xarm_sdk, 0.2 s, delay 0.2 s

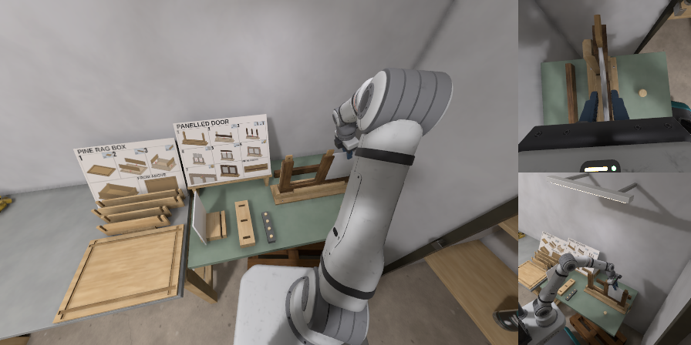R 619 -212 247, 11 -40 -91, -97 -25 0, 22. Base. Camera 3 154 766, 68 4 -73, 6 -100 0
arm.set_servo_cartesian([619.1, -212.2, 247.3, -180.0, -24.6, -75.4])
arm.set_gripper_position(167)
base.move(0.0, 0.0, 0.0)

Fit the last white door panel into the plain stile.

arm.set_servo_cartesian([618.0, -209.2, 266.5, -180.0, -24.6, -75.4])
